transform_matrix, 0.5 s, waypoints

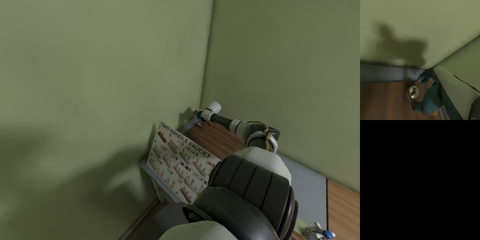R 380 -676 64, 0 0 -100, 83 -56 0, 50, tips 15 15 124, 24 79 125, 6 79 125, -10 40 66, -22 40 59. Base. Head -48 42. Camera 47 -69 689, 50 -55 -67, -74 -67 0
matrix: 0.564 0.826 0.002 0.380 0.826 -0.564 0.001 -0.676 0.002 0.001 -1.000 0.064; gripper: 0.050; thumb: 0.015 0.015 0.124; index: 0.024 0.079 0.125; middle: 0.006 0.079 0.125; ring: -0.010 0.040 0.066; little: -0.022 0.040 0.059
base: 0.000 0.000 0.000
head: -0.837 0.733

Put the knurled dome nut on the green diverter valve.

matrix: 0.563 0.827 0.002 0.382 0.827 -0.563 0.000 -0.676 0.001 0.001 -1.000 0.031; thumb: 0.015 0.014 0.124; little: -0.021 0.039 0.059
head: -0.835 0.733
